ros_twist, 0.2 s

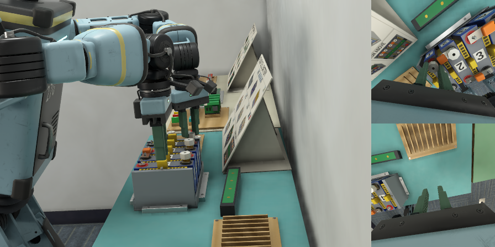R 375 -330 208, 0 -2 -100, -10 -99 2, 24. L 436 59 135, -1 0 -100, -82 -57 0, 25. Base. Camera 440 -1474 572, -1 97 -26, 100 -1 -9

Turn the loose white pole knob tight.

right_twist: {linear: {x: 0.000, y: 0.000, z: 0.000}, angular: {x: 0.00, y: 0.00, z: 0.00}}
right_gripper: {position: 0.024}
left_twist: {linear: {x: 0.000, y: 0.000, z: 0.000}, angular: {x: 0.00, y: 0.00, z: 1.94}}
left_gripper: {position: 0.040}
cmd_vel: {linear: {x: 0.000, y: 0.000}, angular: {z: 0.00}}
